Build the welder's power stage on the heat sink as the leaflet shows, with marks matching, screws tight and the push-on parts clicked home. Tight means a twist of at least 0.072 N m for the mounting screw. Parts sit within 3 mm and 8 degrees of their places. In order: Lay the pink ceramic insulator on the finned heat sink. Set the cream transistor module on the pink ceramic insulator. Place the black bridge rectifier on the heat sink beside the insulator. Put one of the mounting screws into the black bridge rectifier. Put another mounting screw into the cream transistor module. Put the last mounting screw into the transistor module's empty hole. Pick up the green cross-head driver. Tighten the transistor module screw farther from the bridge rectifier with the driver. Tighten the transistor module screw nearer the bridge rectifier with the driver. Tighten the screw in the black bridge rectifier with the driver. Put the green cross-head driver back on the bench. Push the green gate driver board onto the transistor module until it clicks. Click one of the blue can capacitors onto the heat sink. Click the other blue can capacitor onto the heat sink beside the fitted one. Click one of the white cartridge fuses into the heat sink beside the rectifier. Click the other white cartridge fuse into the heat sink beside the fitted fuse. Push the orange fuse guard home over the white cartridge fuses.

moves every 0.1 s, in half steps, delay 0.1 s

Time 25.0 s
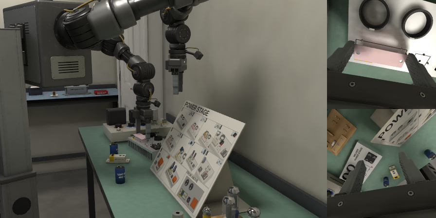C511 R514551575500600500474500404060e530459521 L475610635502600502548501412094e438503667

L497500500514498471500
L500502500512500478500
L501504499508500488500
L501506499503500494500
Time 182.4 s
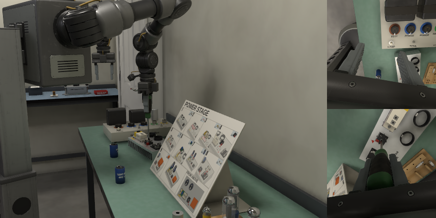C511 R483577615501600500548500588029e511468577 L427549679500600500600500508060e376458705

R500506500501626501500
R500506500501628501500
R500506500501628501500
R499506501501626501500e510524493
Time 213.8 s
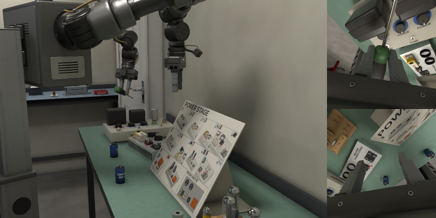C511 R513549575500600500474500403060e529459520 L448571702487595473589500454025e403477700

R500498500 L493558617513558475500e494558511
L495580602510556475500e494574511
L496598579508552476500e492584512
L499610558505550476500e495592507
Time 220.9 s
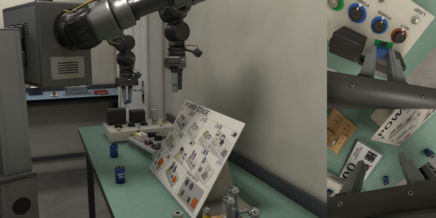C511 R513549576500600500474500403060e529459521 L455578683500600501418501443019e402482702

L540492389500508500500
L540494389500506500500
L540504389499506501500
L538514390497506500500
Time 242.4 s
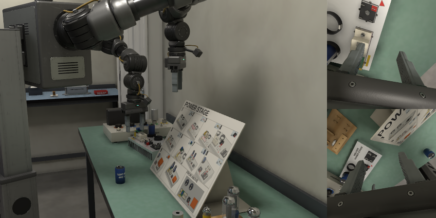C511 R513549575500600500474500403060e529459520 L467600619500600500417500445059e440504665

L466520450
L482510474
hold
hold
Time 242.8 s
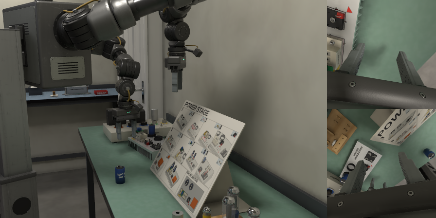C511 R513549575500600500474500403060e529459520 L460605608500600500417500445059e442509659

hold
B500500498
B499500490
B498500478
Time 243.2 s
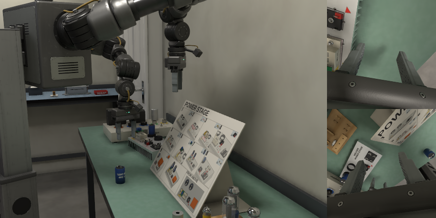C511 R513549575500600500473500404060e529459519 L460605608500600500417500445059e443509659

B496500466
R500500494 B495500456
L500498494 B494500446
R498498496 B494500437
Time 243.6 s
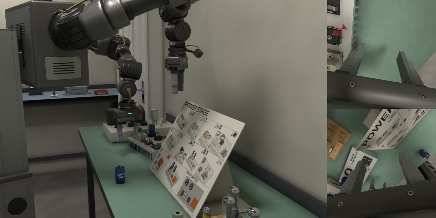C511 R513549561500600500463500407060e522459501 L463605599500600500411500454059e453509650

R500498497500502500500 B493500431
L500500500 B492501426
R498500499 B492501422
L498500499 B492501419
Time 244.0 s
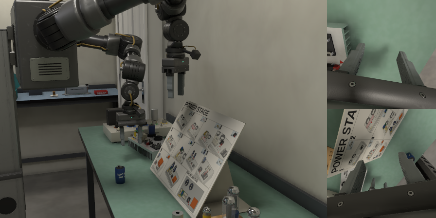C511 R509549532500600500444500417060e504459471 L468605580500600500404500473059e469509631

R496500498 B491501419
B491501422
B492501424
B493501428
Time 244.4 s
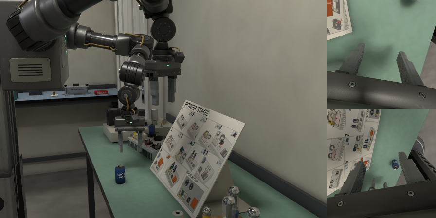C511 R496549502500600500426500432060e478459444 L468605558500600500400500497059e481509608

B493501433
B494500442
B495500451
R502498504 B496500461
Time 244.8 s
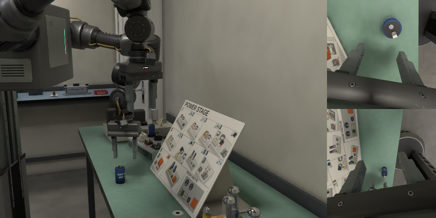C511 R481549480500600500415500447060e454459428 L464605541500600500401500515059e486509589

L502500504 B496500472
B498500483
R502500504500498500500 L502500504
hold
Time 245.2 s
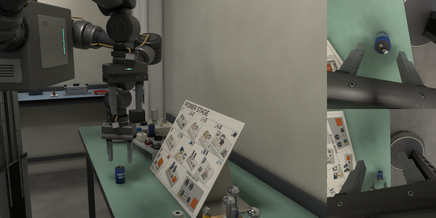C511 R474549473500600500411500454060e446459424 L462604535500600500403500523059e487509583

hold
R502500502
hold
hold
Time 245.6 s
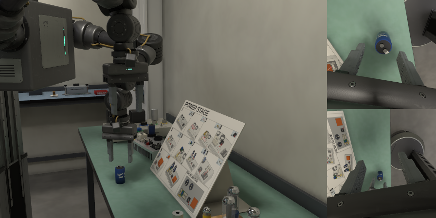C511 R475549474500600500412500453060e446459424 L462605535500600500403500523059e487509583

hold
R500500500
hold
hold
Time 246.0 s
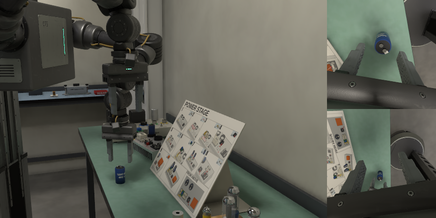C511 R475549474500600500412500453060e446459424 L462605535500600500403500523059e487509583

hold
L496514502500500500490
L494528502
L496540502
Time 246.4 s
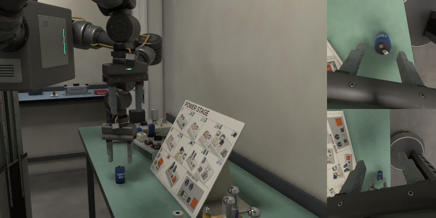C511 R475549474500600500412500453060e446459424 L461607535500600500403500522050e487511583

L500538502
L500538502
L500534500
L498522500
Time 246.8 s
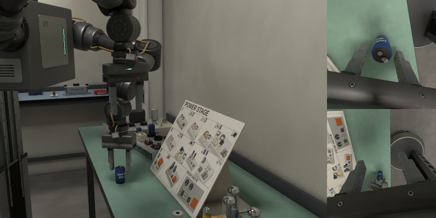C511 R475549474500600500412500453060e446459424 L461614535500600500403500523049e485517583

hold
hold
L500500500500500500460
L500498500500500500460
L500498500500500500460
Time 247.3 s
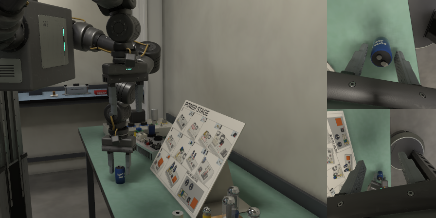C511 R475549474500600500412500453060e446459424 L461616535500600500403500522049e485517583

L500498500500500500460
L500500500500500500490
L500500500500500500490
L500500500500500500490
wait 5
L500478502500496500500
L502452506500492500500
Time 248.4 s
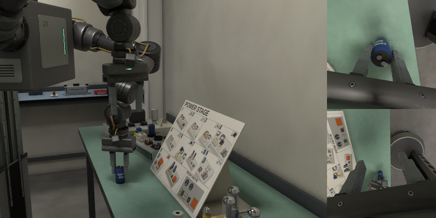C511 R475549474500600500412500453060e446459424 L461615535500600500403500522034e485517583

L506424518500484500500
L511410534500476500500e527422533
L519412560500466500500e531408551
L526426583500460500500
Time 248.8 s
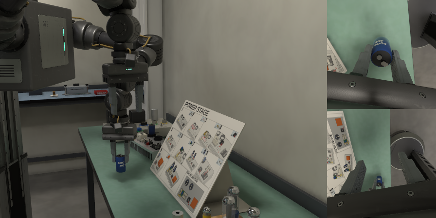C511 R475549474500600500412500453060e446459424 L463601539500600500401500510034e490503589

L532450601500456500500
L536466609500452502500
L538482613500450502500
L538490611502448500500
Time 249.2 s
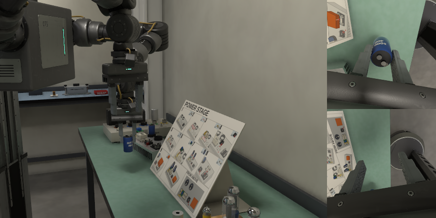C511 R475549474500600500412500453060e446459424 L469591558500600499402500480034e494497611

L536498613502446500500
L536500611502444500500e491490624
L538502613500444500500
L538500613500444500500
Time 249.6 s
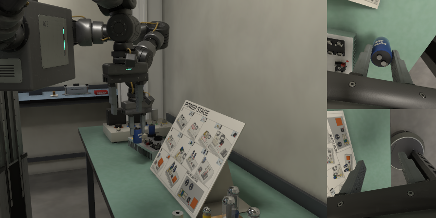C511 R475549474500600500412500453060e446459424 L476591580500600500416500446034e493495635

L537502615500446500500
L537500615502448500500
L536500613502450500500
L536500611500452500500e446490607
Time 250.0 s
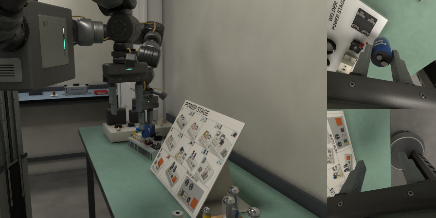C511 R475549474500600500412500453060e446459424 L483591602500600500440500420034e485495658

L536504611500456498500e440502601
L538508611500460498500e438504593
L532516601502468500500
L528524585500474500500
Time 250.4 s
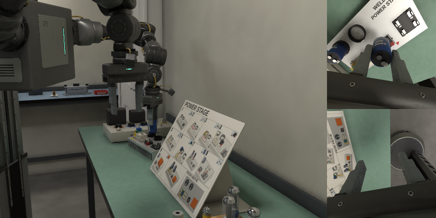C511 R475549474500600500412500453060e446459424 L490592623500600500465500406034e473495676

L519532552500484500500
L509536526500490498500
L504524508
L500510502
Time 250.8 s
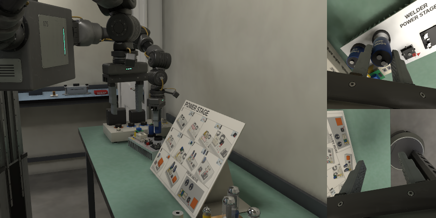C511 R475549474500600500412500453060e446459424 L493598633500600500475500403034e470499680

hold
hold
L500502498
L500506496
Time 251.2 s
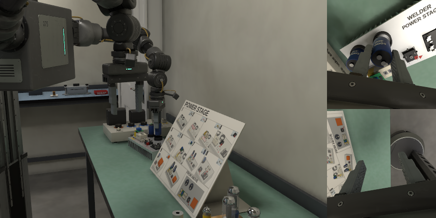C511 R475549474500600500412500453060e446459424 L493599633501600500475500403034e470499680

L500508494500502502500
L500508496
L500508500
L498510500
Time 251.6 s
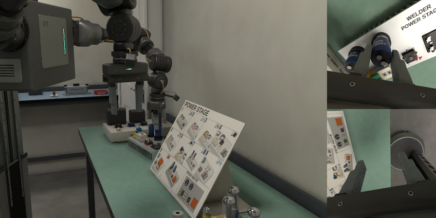C511 R475549474500600500412500453060e446459424 L493601632500600500475500403034e470500679

L498514500
L500516500
L500518500
L500520500
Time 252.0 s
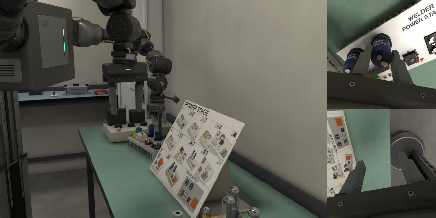C511 R475549474500600500412500453060e446459424 L493603632500600500475500403034e471501678

L500520500
L500524500
hold
hold
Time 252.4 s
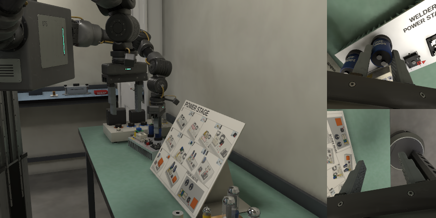C511 R475549474500600500412500453060e446459424 L493605632500600500475500403034e471502678

L500516500500500500500
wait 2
L500506500
L500498500
L500496500
hold
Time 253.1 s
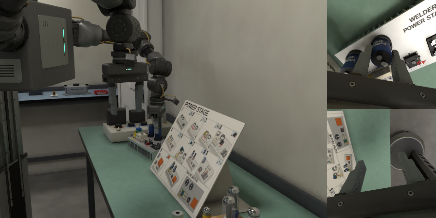C511 R475549474500600500412500453060e446459424 L493605632500600500475500403034e471502678

hold
L500498500500500500511
hold
hold
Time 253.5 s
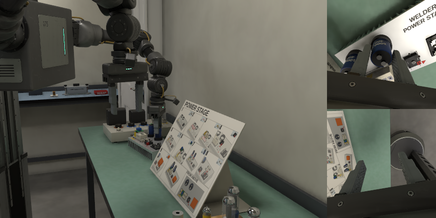C511 R475549474500600500412500453060e446459424 L493605632500600500475500403045e471502678

hold
hold
L498482500
L500464500500498500518
L504448500500492500500
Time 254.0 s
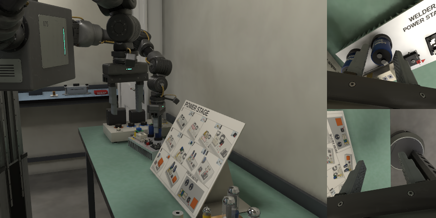C511 R475549474500600500412500453060e446459424 L493602632500600500475500403045e470500679

L510448502500484500500
L530464509500462500500e502474500
L552484517500442500500
L564504521500426500500
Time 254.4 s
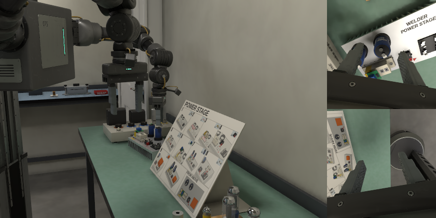C511 R475549474500600500412500453060e446459424 L498594634500600500497500400063e470496679

L564514521500418500500
L560520519500414500500
L556520517500412500500
L554520517500414500500
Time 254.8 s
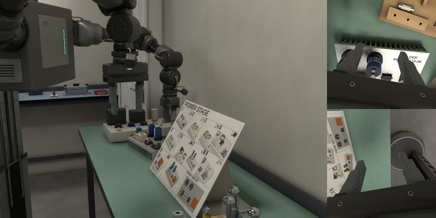C511 R475549474500600500412500453060e446459424 L510598638500600500551500414063e473499676

L552522515500414500500
L550524515502414498500e517520474
L550526517502414498500e521522470
L552528517500414500500
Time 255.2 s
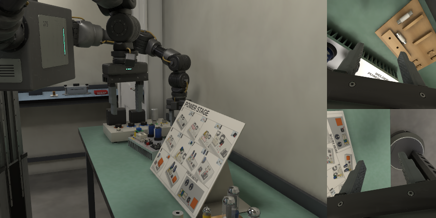C511 R475549474500600500412500453060e446459424 L520602641500600500589500455063e476504671

L554532517500414500500
L556538517500414500500
L554546517500420498500
L540548513500440498500
